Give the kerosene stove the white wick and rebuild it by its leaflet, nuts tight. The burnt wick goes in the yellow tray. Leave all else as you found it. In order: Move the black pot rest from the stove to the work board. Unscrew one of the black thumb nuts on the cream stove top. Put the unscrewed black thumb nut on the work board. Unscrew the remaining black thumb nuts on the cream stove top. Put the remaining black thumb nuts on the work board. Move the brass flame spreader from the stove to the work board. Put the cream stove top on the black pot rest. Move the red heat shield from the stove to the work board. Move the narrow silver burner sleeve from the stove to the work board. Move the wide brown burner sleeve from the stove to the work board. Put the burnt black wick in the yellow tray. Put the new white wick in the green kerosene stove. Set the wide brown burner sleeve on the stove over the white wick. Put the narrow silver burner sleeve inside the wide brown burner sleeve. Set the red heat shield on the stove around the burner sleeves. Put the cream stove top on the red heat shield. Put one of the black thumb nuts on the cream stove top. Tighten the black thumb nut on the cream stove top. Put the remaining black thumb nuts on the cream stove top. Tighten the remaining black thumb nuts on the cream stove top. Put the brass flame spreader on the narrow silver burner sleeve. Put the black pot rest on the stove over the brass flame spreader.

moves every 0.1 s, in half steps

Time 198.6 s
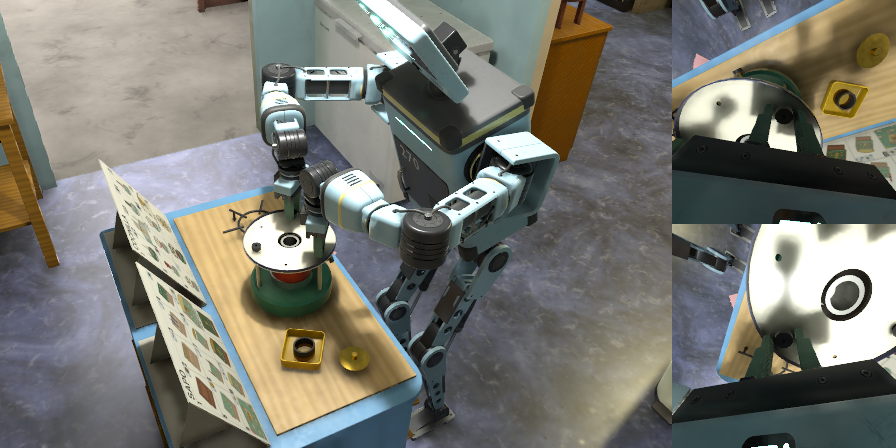C540 R477764573499600500461499408031e464709649 L496765537501600500484500401030e549704482

R500498500500438500500 L500498500500438500500
hold
R500500500
R500500500500500500469 L500500500500500500470
hold
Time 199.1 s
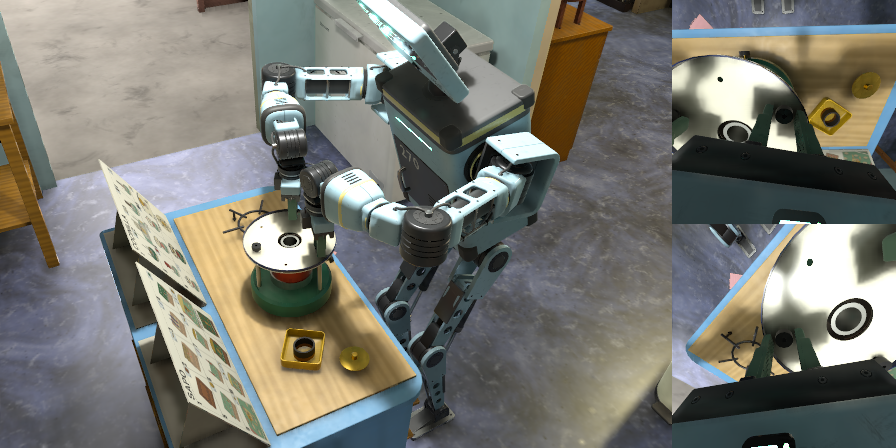C540 R477764573499600500497500400031e464709649 L496765537500600500522500402030e549703482

hold
hold
R500500500500508500500 L500500500500508500500
R500500500500546500500 L500500500500544500500
R500500500500586500500e500496500 L500500500500584500500
